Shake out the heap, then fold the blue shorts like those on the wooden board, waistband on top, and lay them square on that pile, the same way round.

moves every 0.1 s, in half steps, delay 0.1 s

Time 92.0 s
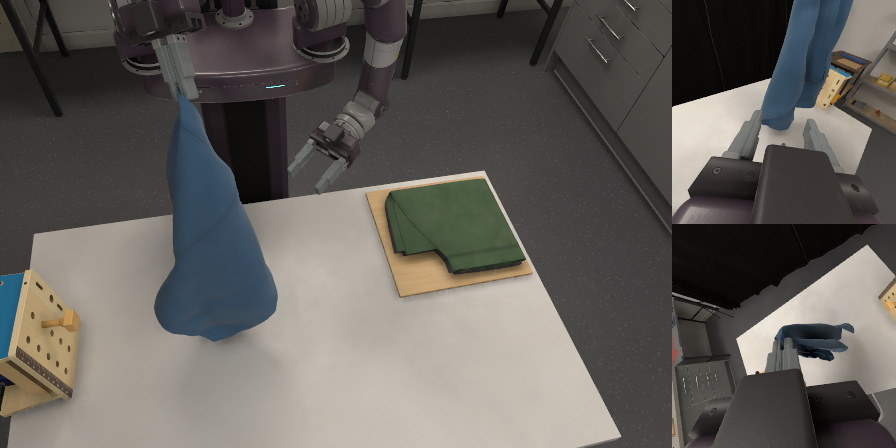C554 R450627394528574439408538505003e406583493 L488707429441526423421500561060e521624477

hold
hold
hold
hold
hold
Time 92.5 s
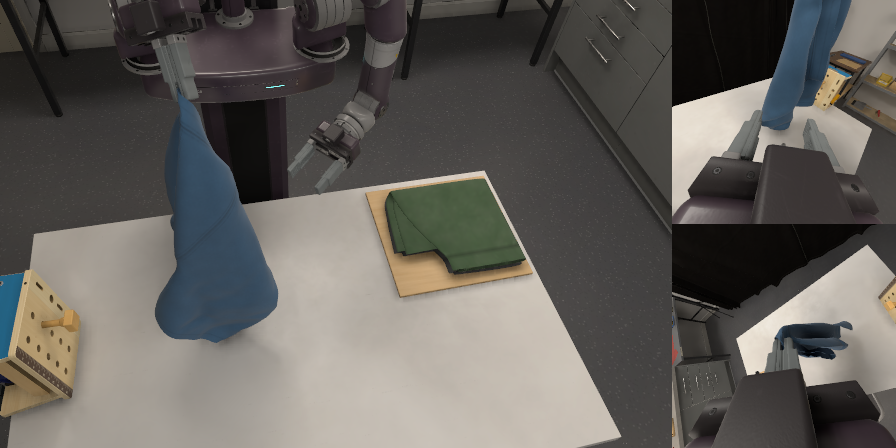C554 R450627394528574439408538505003e406583493 L488707429441526423421500561060e521624477

hold
hold
hold
hold
hold
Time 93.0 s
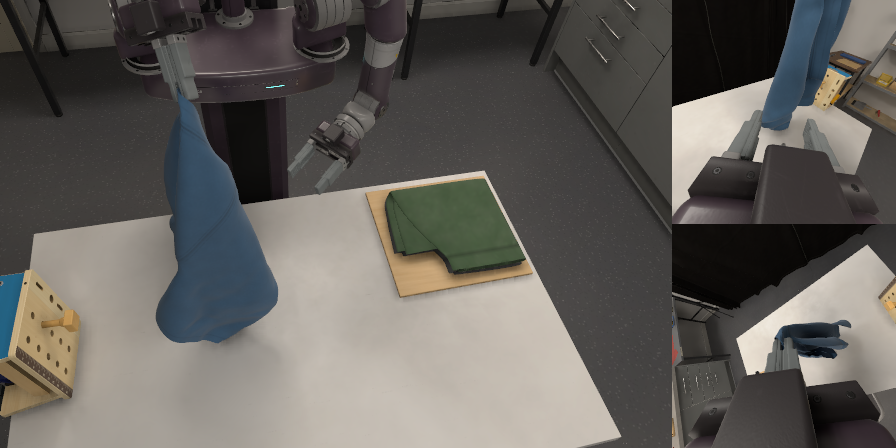C554 R450627394528574439408538505003e406583493 L488707429441526423421500561060e521624477

hold
hold
hold
hold
hold
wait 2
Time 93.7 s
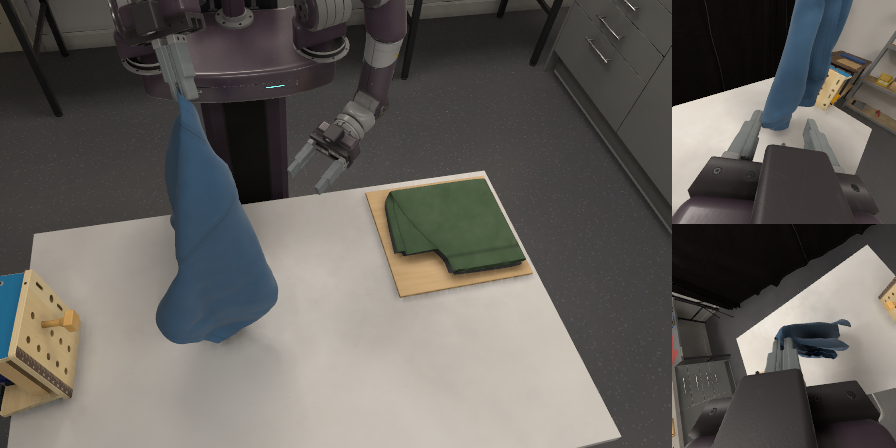C554 R450627394528574439408538505003e406583493 L488707429441526423421500561060e521624477

hold
hold
hold
hold
hold
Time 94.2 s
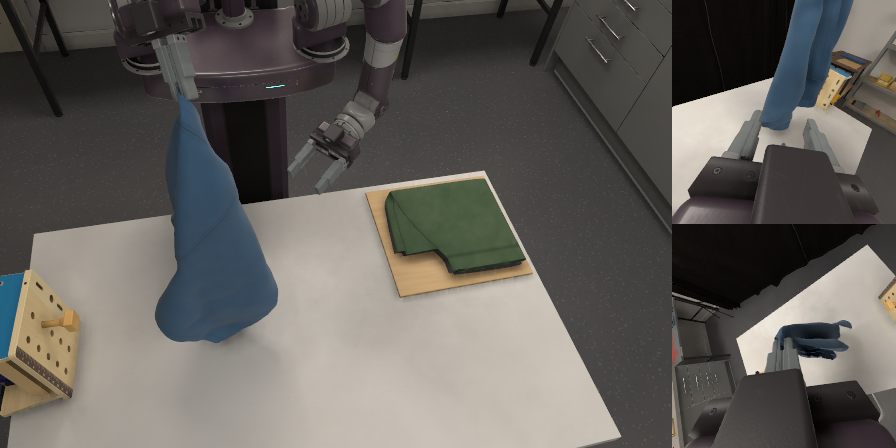C554 R450627394528574439408538505003e406583493 L488707429441526423421500561060e521624477

hold
hold
hold
hold
hold
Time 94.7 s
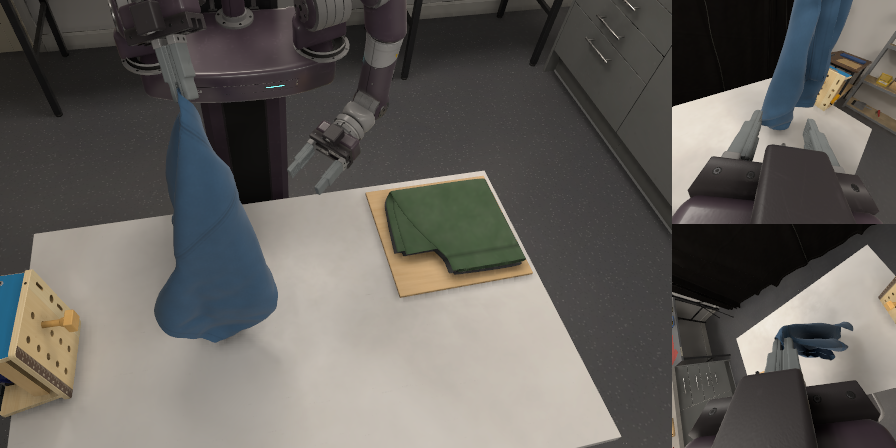C554 R450627394528574439408538505003e406583493 L488707429441526423421500561060e521624477

hold
hold
hold
hold
hold
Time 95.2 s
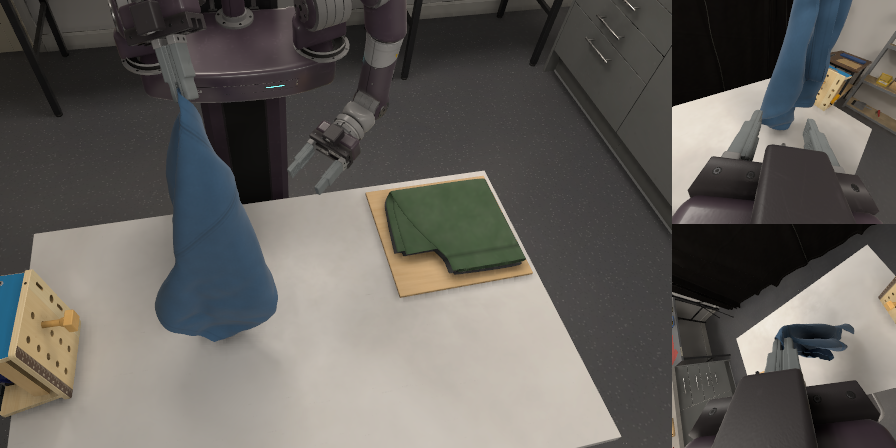C554 R450627394528574439408538505003e406583493 L488707429441526423421500561060e521624477

hold
hold
L474496496500496500482
L451494491500490498500
L441494490500488498500
